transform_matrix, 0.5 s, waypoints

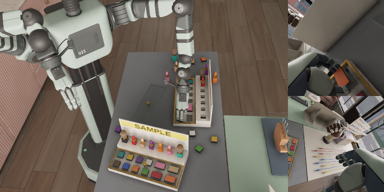R 462 -187 449, 0 0 -100, 100 0 0, 81, tips 13 -10 103, 18 89 104, 3 90 105, -11 90 102. L 469 247 47, 0 0 -100, -78 62 0, 39, tips 12 -14 104, 20 -66 105, 5 -66 105, -8 -36 47. Base. Camera 1184 -269 1120, -62 30 -72, 52 85 -10
right matrix: 0.000 1.000 -0.002 0.462 1.000 0.000 0.000 -0.187 0.000 -0.002 -1.000 0.449; gripper: 0.081; thumb: 0.013 -0.010 0.103; index: 0.018 0.089 0.104; middle: 0.003 0.090 0.105; ring: -0.011 0.090 0.102
left matrix: -0.623 -0.782 0.000 0.469 -0.782 0.623 -0.003 0.247 0.002 -0.001 -1.000 0.047; gripper: 0.039; thumb: 0.012 -0.014 0.104; index: 0.020 -0.066 0.105; middle: 0.005 -0.066 0.105; ring: -0.008 -0.036 0.047
base: 0.000 0.000 0.000

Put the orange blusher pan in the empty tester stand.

right matrix: 0.000 1.000 -0.001 0.462 1.000 0.000 0.001 -0.187 0.001 -0.001 -1.000 0.449
left matrix: -0.630 -0.776 0.018 0.467 -0.776 0.630 -0.002 0.247 -0.010 -0.015 -1.000 0.037; gripper: 0.025; thumb: 0.013 -0.026 0.102; index: 0.020 -0.060 0.104; middle: 0.005 -0.060 0.104
base: 0.000 0.000 -0.001
